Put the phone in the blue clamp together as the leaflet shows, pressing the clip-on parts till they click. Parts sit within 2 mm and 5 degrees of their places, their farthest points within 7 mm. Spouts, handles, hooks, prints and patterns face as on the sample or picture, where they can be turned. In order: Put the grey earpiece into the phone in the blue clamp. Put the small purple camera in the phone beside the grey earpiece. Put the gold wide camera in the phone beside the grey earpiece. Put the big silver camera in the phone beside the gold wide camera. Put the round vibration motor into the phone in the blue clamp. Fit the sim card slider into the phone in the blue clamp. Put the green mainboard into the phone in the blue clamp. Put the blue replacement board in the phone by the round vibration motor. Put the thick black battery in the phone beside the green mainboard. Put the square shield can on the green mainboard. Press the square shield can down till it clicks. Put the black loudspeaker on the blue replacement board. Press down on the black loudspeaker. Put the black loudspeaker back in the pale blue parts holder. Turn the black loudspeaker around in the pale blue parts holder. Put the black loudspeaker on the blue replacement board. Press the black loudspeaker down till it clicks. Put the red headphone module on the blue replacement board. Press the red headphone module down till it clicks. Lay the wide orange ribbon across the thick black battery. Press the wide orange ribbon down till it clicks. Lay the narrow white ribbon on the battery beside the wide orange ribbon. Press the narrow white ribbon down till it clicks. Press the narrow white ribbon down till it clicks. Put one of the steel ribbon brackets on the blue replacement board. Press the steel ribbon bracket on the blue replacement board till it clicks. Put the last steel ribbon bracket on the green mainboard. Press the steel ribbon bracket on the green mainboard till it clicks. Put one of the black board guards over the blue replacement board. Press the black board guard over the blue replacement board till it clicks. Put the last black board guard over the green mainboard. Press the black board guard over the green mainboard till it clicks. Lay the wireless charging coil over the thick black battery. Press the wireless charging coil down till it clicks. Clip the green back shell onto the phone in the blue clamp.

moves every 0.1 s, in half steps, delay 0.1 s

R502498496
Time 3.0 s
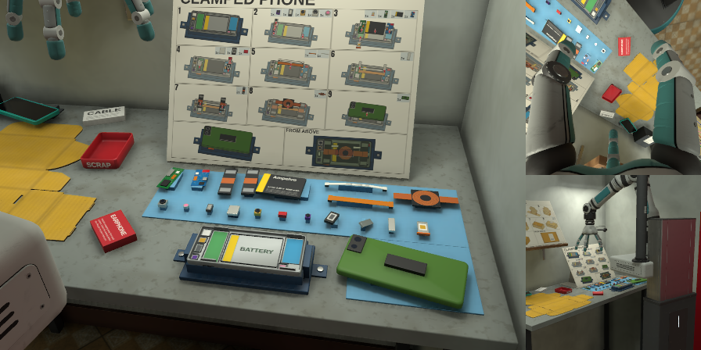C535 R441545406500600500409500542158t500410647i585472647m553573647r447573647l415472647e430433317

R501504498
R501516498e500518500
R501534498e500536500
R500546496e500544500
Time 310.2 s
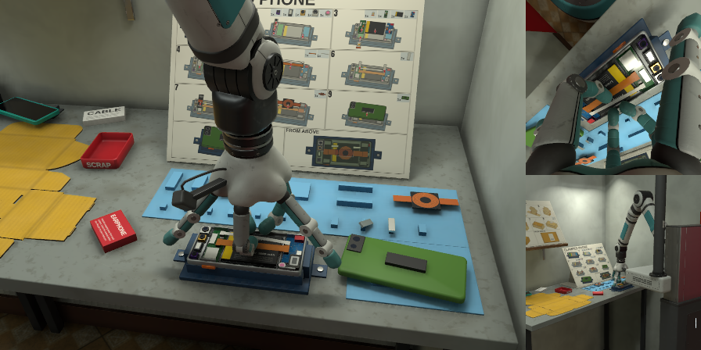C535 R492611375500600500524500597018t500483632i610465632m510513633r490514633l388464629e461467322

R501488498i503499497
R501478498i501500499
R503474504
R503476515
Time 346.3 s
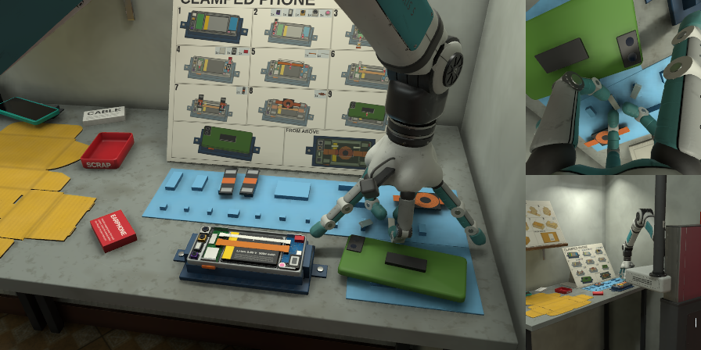C535 R542617386495600497506504600027t500479633i612464630m513517633r487517633l387463629e488494329

Rt500505500i501500499m497496500r503496500
Rt500501500m500499500r500499500
Rt500502499i499501501m499498499r501498499l502501502
Ri498501502m499498499l505502504
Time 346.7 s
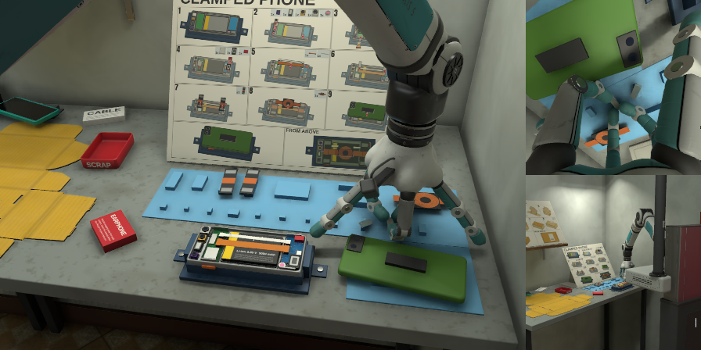C535 R542617386495600497506504600017t500484633i612464630m510513633r490514633l387463629e488494329

Rt500502499i498501502r502498499l506502505
Rm499499499l506502505
Ri499500501
Rl503501503
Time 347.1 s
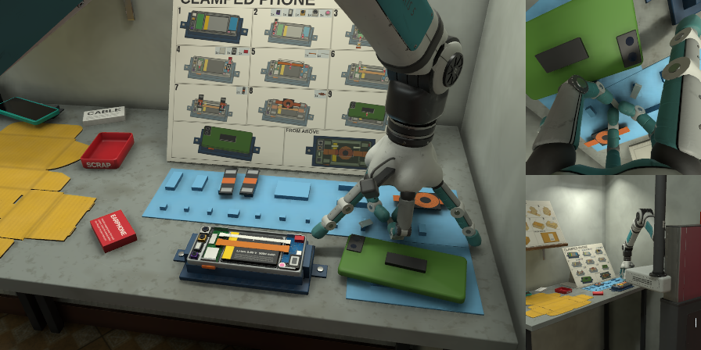C535 R542617386495600497506503600015t500485632i609465633m510512632r490513633l393465634e488494329

hold
R499498497i499500501
R499496497l500500499
R499494497l498499498
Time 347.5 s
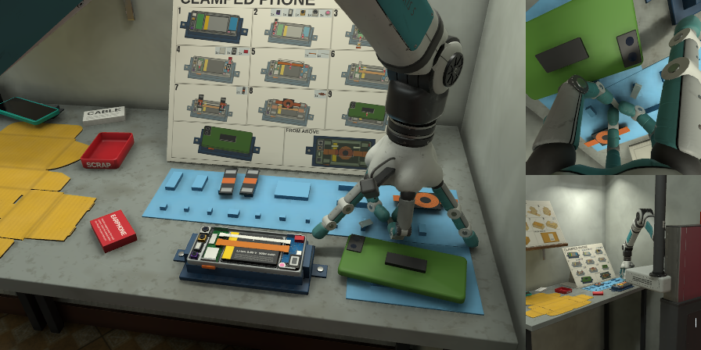C535 R542617386495600497506503600015t500485632i608465633m510512632r490513633l396466637e488494329

R499490497l499499499
R499490497r502498498l501500501
R500492500t500501499
R500494500
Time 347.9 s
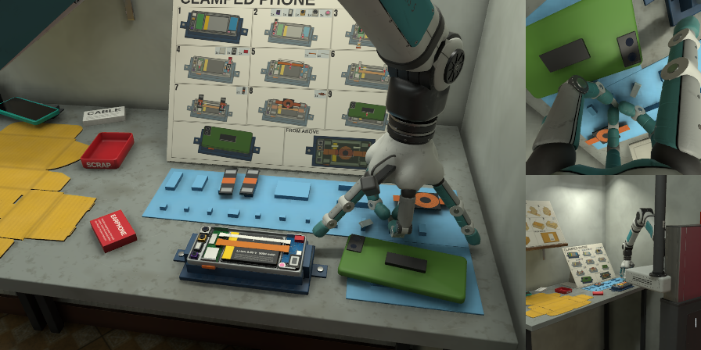C535 R542616385495600497506504600015t500485632i608465634m510512632r491512633l395466636e487493329

hold
hold
hold
hold
R498482499
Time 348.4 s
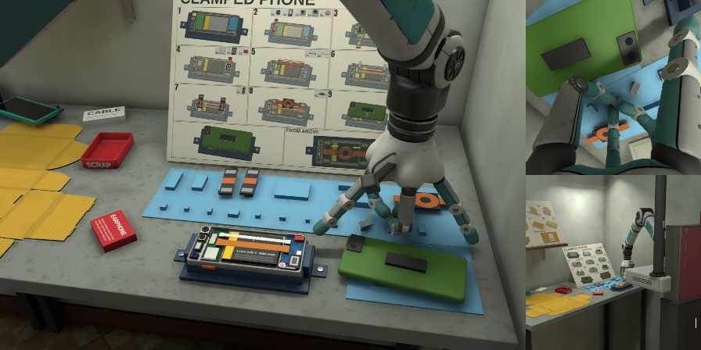C535 R542616386495600497506504600014t500486632i608465634m510512632r491512632l396466637e487493329

R495466497
R482462491500502500500
R466468484502504501500
R450478478502504501500
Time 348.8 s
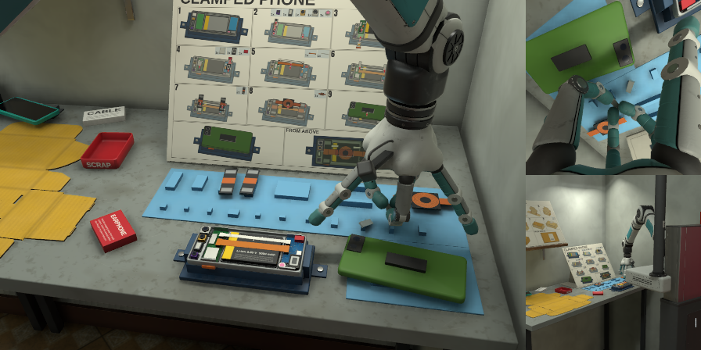C535 R539610385495600497507503600014t500486632i608465634m510512632r491512632l396466637e485489327

R440490473502506501500
R435498472503508499500
R434498471503506499500
R434498471502506501500
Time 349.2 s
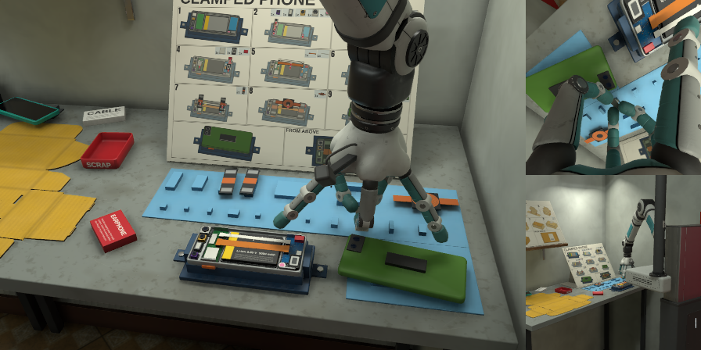C535 R526608379495600499512501599014t500486632i608465634m510512632r491512632l396466637e479479324

R434498471502506501500
R434498471502506501500
R435498472502506501500
R442500473502506501500
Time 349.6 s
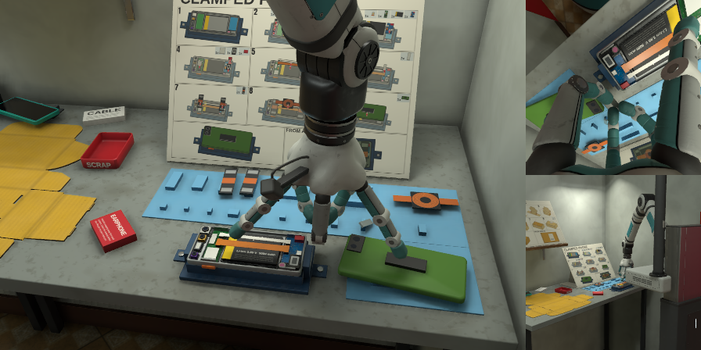C535 R512608374495600501516500599014t500486632i608465634m510512632r491512632l396466637e472471320

R449502477500506500500
R466508484500504500500
R484514492
R496512495
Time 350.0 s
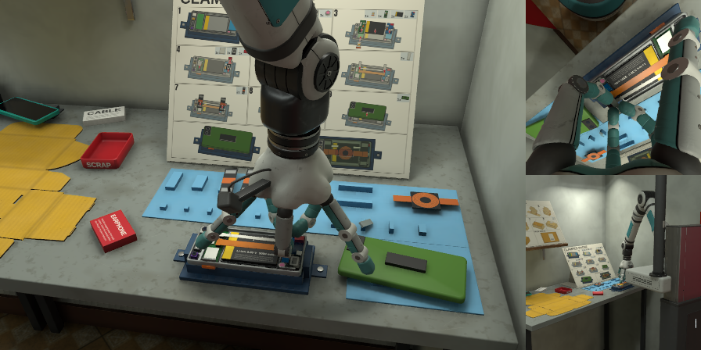C535 R503610370495600502519499598014t500486632i608465634m510512632r491512632l396466637e467468318

hold
hold
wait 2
R499502497500496500500
R500506496500494500500
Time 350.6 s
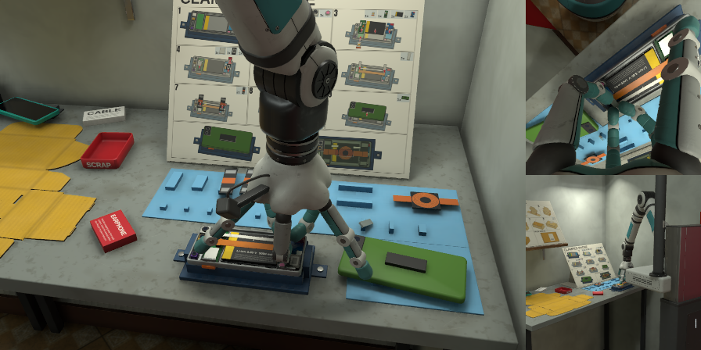C535 R503611370495600502519499598014t500486632i608465634m510512632r491512632l396466637e467468319

R500506496500494500500
R501502498
R500500500
hold
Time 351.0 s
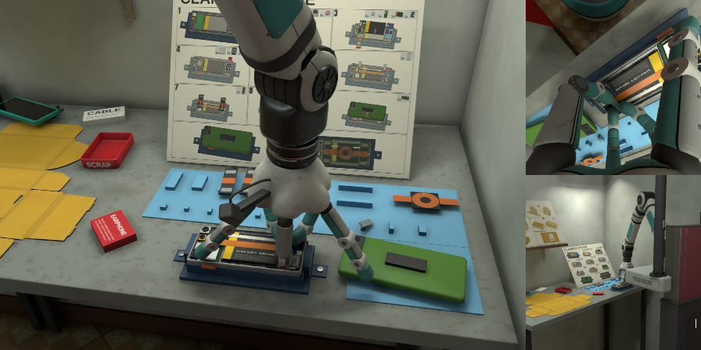C535 R503612369495600501516500599014t500486632i608465634m510512632r491512632l396466637e468469319

hold
hold
Rr500500499l499500499
Rt500497500i502499498m501502500r499502500l495499496
Rt500493501i504499496m503505501r497505501l492498493
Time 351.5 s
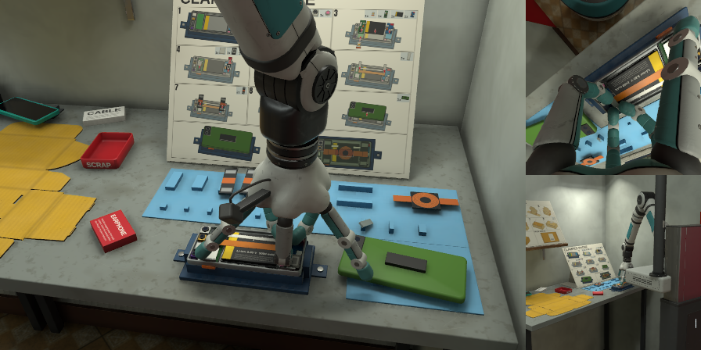C535 R503612370495600501516500599015t500485632i608465634m510512632r491513632l395466636e468469319

Rt500492501m503506501r496505501l492497493
Rr497504501
Rt500498500
Rm501501500r499502500
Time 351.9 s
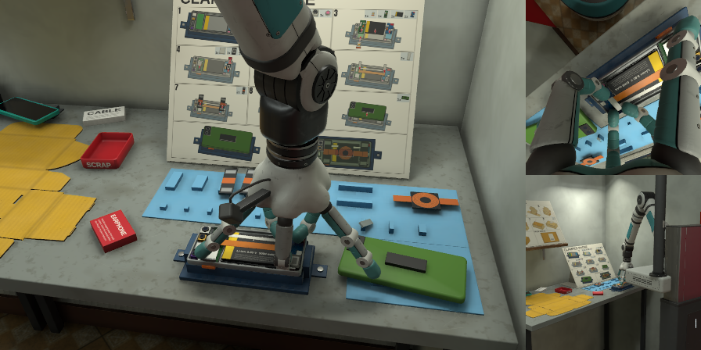C535 R503612370495600501516499599028t500478633i608465633m513518633r488517632l388463629e468469319

Rr499502500
R501492498r499502500
R501478498r499501500
R501468503
R501468514501500498500r500499500
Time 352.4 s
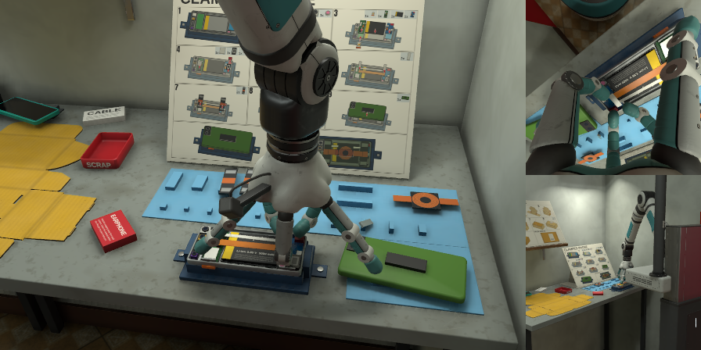C535 R503609370495600501516499599029t500478633i608465633m513518633r487519632l388463629e467468318

R504476531500500496500
R508486549498500495500
R509492555498500495500
R506494544497500496500
